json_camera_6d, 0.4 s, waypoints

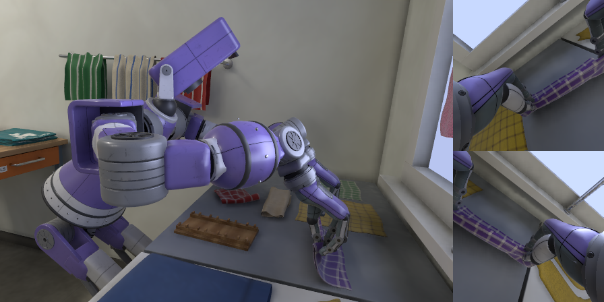R 200 192 604, -6 98 21, 96 12 -26, 0, tips 14 39 125, 21 52 126, 4 52 126, -12 47 122. L 252 158 779, -6 98 21, -96 -11 26, 0, tips 15 -38 125, 21 -51 126, 4 -51 125, -13 -47 122. Base. Camera 1157, 6 -98 -21
{"right": {"position": [0.200, 0.192, 0.604], "rotation": [0.279, -0.185, 0.942, 0.958, 0.118, -0.260], "gripper": 0.000, "thumb": [0.014, 0.039, 0.125], "index": [0.021, 0.052, 0.126], "middle": [0.004, 0.052, 0.126], "ring": [-0.012, 0.047, 0.122]}, "left": {"position": [0.252, 0.158, 0.779], "rotation": [-0.276, 0.189, -0.942, -0.959, -0.114, 0.259], "gripper": 0.000, "thumb": [0.015, -0.038, 0.125], "index": [0.021, -0.051, 0.126], "middle": [0.004, -0.051, 0.125], "ring": [-0.013, -0.047, 0.122]}, "base": [0.000, 0.000, 0.000]}

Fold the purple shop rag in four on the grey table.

{"right": {"position": [0.168, 0.211, 0.616], "rotation": [0.279, -0.180, 0.943, 0.958, 0.115, -0.261], "gripper": 0.000, "thumb": [0.019, 0.071, 0.110], "index": [0.019, 0.033, 0.118], "middle": [0.005, 0.043, 0.121], "ring": [-0.012, 0.047, 0.122]}, "left": {"position": [0.221, 0.177, 0.792], "rotation": [-0.278, 0.190, -0.942, -0.959, -0.117, 0.259], "gripper": 0.000, "thumb": [0.019, -0.071, 0.110], "index": [0.019, -0.032, 0.118], "middle": [0.005, -0.043, 0.122], "ring": [-0.013, -0.047, 0.122]}, "base": [-0.001, 0.000, 0.000]}
